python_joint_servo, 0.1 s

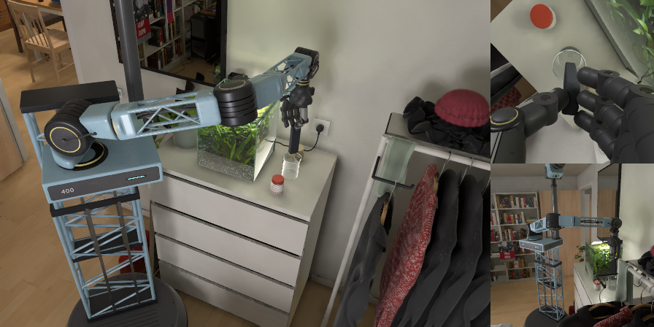R joints -62 75 79 71 -72 86 -54, -23 823 277, 0 -1 -100, -100 -9 0, 9, tips 0 -16 176, 30 14 178, 0 16 179, -30 14 178. Torso joints 822. Camera 1191 84 1159, -72 31 -62, 36 93 5
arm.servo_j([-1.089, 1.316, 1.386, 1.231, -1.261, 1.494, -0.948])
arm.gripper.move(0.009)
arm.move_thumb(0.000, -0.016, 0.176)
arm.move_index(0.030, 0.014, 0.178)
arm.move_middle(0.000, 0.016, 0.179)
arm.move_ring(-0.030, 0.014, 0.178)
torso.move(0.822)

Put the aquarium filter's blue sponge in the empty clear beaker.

arm.servo_j([-1.088, 1.320, 1.382, 1.234, -1.263, 1.488, -0.947])
arm.gripper.move(0.000)
arm.move_thumb(0.000, -0.014, 0.175)
arm.move_index(0.030, 0.013, 0.178)
arm.move_middle(0.000, 0.013, 0.178)
arm.move_ring(-0.030, 0.013, 0.178)
